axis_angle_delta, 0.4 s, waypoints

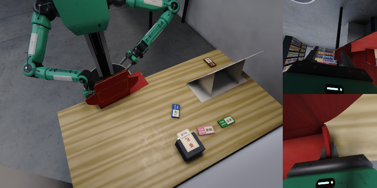R 621 -66 807, 35 9 -93, 26 -97 1, 9. L 374 177 835, 20 -79 -58, 97 24 1, 75. Base. Camera 1278 98 1777, -54 12 -83, 27 96 -3

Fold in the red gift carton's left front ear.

right position: 0.0 -0.1 -0.3; rotation: -0.48 0.81 -0.33 0.6; gripper: 0.4
left position: 4.6 -0.7 -0.8; rotation: 0.30 0.71 -0.64 0.1
